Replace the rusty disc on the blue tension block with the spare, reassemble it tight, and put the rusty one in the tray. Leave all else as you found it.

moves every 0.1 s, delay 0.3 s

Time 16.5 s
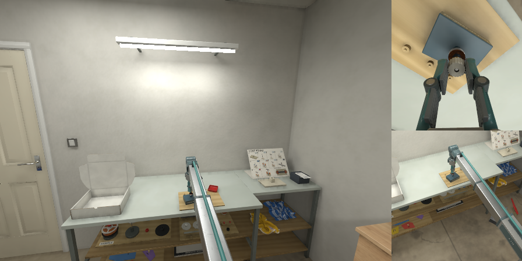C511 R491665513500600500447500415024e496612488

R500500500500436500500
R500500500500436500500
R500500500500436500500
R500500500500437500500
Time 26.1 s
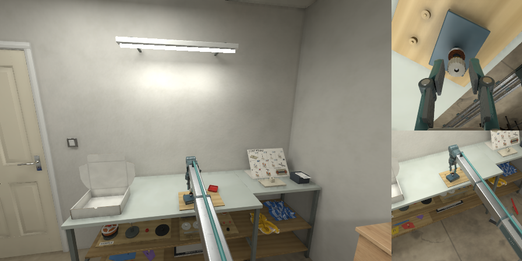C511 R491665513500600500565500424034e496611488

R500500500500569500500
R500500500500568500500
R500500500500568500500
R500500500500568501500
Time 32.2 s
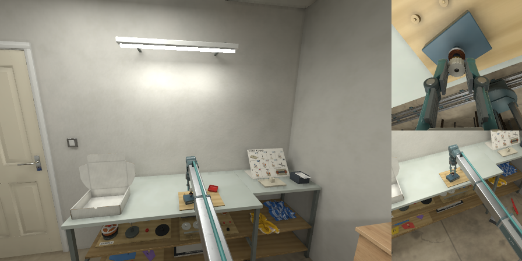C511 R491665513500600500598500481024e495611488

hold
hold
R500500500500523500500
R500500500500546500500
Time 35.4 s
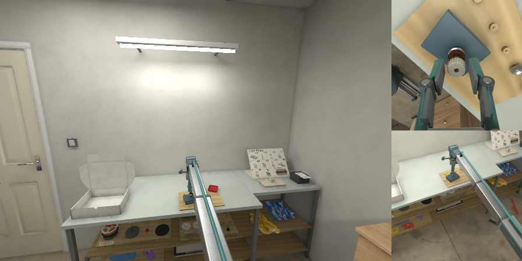C511 R492665513500600500552500585034e496611488

R500500500500519500500
R500500500500509500500
R500500500500504500500
hold
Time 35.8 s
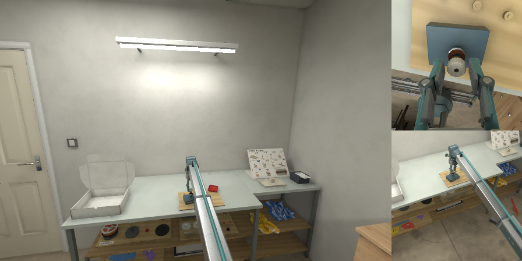C511 R491665513500600500590500543034e496611488

hold
hold
hold
hold
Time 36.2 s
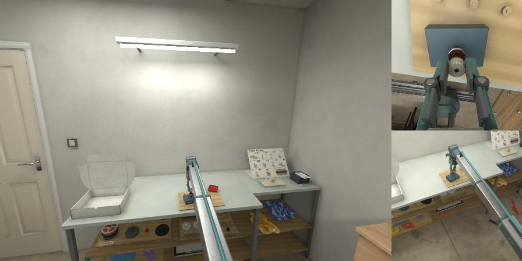C511 R491665513500600500593500537024e496611488

R500500500500477500500
R500500500500454500500
R500500500500438500500
R500500500500433500500
R500500500500432500500
R500500500500431500500
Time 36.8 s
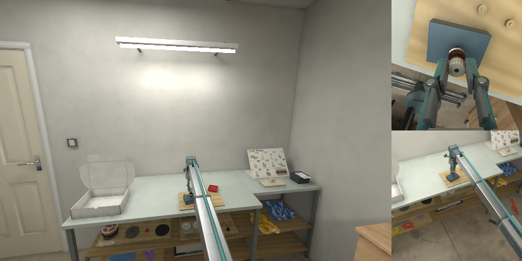C511 R491665513500600500576500565024e496611488

R500500500500431500500
R500500500500431500500
R500500500500431500500
R500500500500431500500
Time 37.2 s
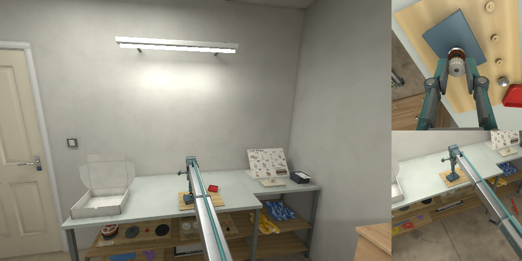C511 R491665513500600500505500600024e496611488

R500500500500431500500
R500500500500431500500
R500500500500431500500
R500500500500432500500
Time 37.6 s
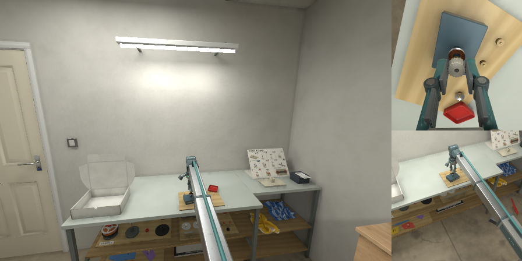C511 R491665513500600500430500572024e496611488

R500500500500432500500
R500500500500431500500
R500500500500431500500
R500500500500431500500
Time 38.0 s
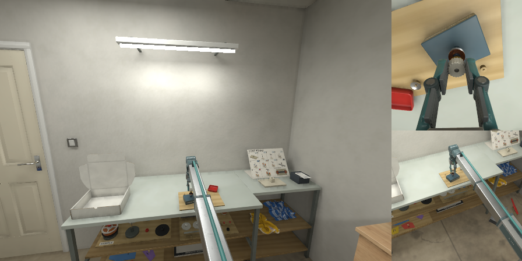C511 R491665513500600500400500498024e496611488

R500500500500431500500
R500500500500431500500
R500500500500431500500
R500500500500431500500
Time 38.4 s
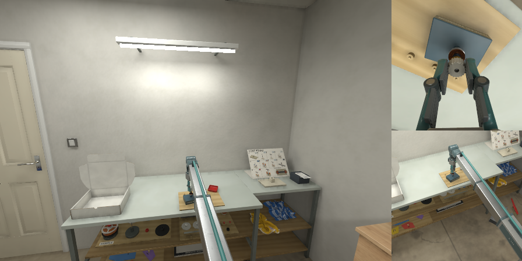C511 R491665513500600500434500425024e496611488

R500500500500431500500
R500500500500431500500
R500500500500432500500
R500500500500432500500
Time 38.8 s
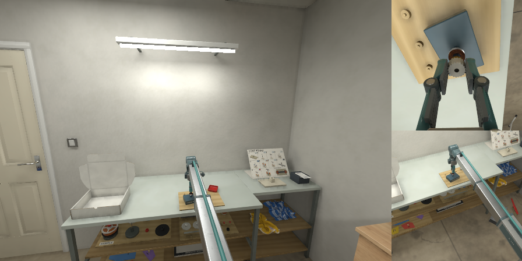C511 R491665513500600500510500400024e496611488

R500500500500431500500
R500500500500434500500
R500500500500448500500
R500500500500466500510
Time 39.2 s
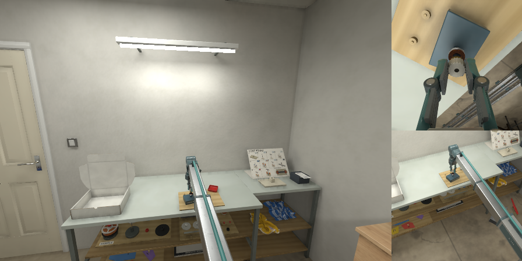C511 R491665513500600500579500439024e496611488

R500500500500482500500
hold
hold
hold
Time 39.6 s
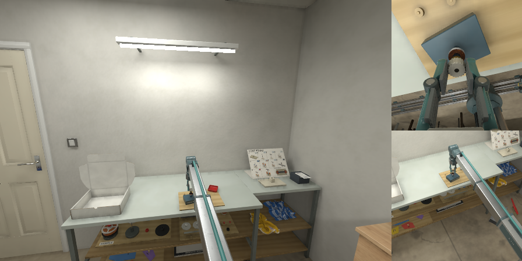C511 R491665513500600500600500492028e496611488

hold
R500500500500523500500
R500500500500546500500
R500500500500562500500
R500500500500567500500
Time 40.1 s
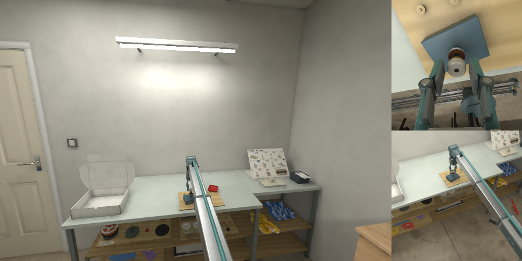C511 R491665513500600500600500496034e496611488

R500500500500568500500
R500500500500569500500
R500500500500569500500
R500500500500568500500
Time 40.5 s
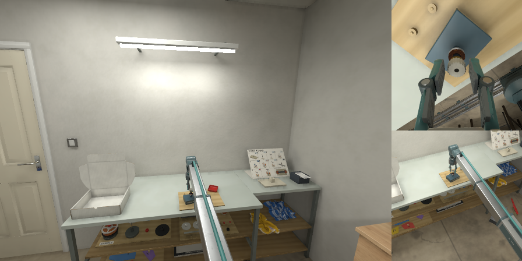C511 R491665513500600500579500439034e496611488

R500500500500568500500
R500500500500568500500
R500500500500569500500
R500500500500569500500
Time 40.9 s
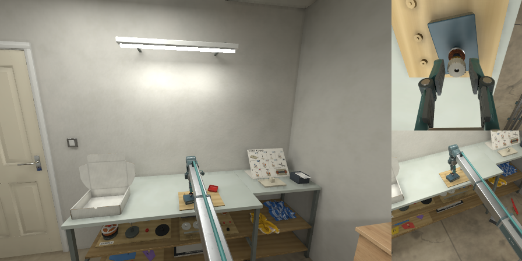C511 R492665513500600500509500400034e496611488

R500500500500569500500
R500500500500568500500
R500500500500568500500
R500500500500568500500
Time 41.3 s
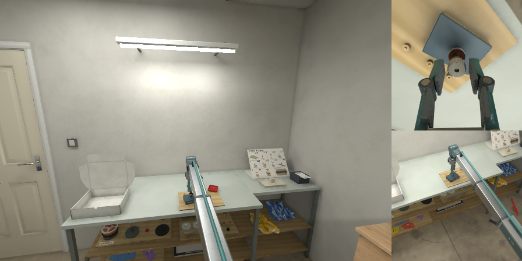C511 R492665513500600500434500425034e496611488

R500500500500569500500
R500500500500569500500
R500500500500568500500
R500500500500568500500
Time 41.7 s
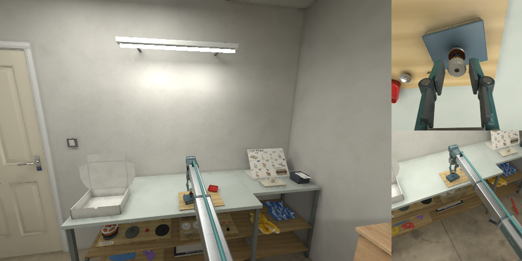C511 R492665513500600500400500497034e496611488

R500500500500568500500
R500500500500569500500
R500500500500569500500
R500500500500568500500
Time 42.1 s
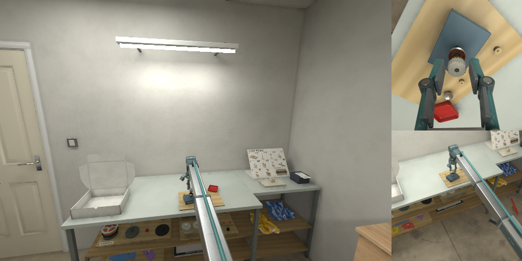C511 R492665513500600500430500571034e496611488

R500500500501568500500
R500500500501568500500
R500500500500569500500
R500500500500566500500
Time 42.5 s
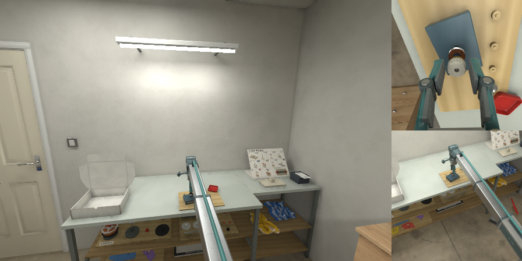C511 R492665513500600500504500600034e496611488

R500500500500552500500
R500500500500534500465
R500500500500519500500
R500500500500509500500
